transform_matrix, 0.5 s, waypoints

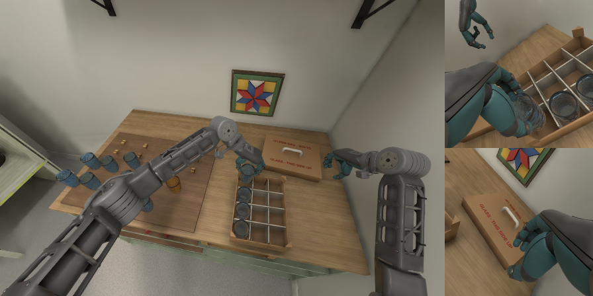R 665 -299 1035, 0 0 -100, 92 40 0, 34, tips 15 22 124, 23 71 125, 6 71 125, -10 41 67. L 607 7 1011, 0 0 -100, -7 100 0, 46, tips 15 -14 124, 24 -75 125, 7 -76 125, -10 -42 56. Base. Camera 235 19 1572, 62 16 -76, 24 -97 0
right matrix: -0.402 0.916 0.001 0.665 0.916 0.402 -0.002 -0.299 -0.003 0.000 -1.000 1.035; gripper: 0.034; thumb: 0.015 0.022 0.124; index: 0.023 0.071 0.125; middle: 0.006 0.071 0.125; ring: -0.010 0.041 0.067
left matrix: -0.997 -0.071 0.004 0.607 -0.071 0.997 0.004 0.007 -0.004 0.004 -1.000 1.011; gripper: 0.046; thumb: 0.015 -0.014 0.124; index: 0.024 -0.075 0.125; middle: 0.007 -0.076 0.125; ring: -0.010 -0.042 0.056
base: 0.000 0.000 0.000

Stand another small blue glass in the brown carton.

left matrix: -0.997 -0.071 0.004 0.607 -0.071 0.997 0.004 0.007 -0.004 0.004 -1.000 0.953; gripper: 0.031; thumb: 0.016 -0.030 0.122; index: 0.023 -0.068 0.124; middle: 0.006 -0.068 0.124; ring: -0.010 -0.043 0.056
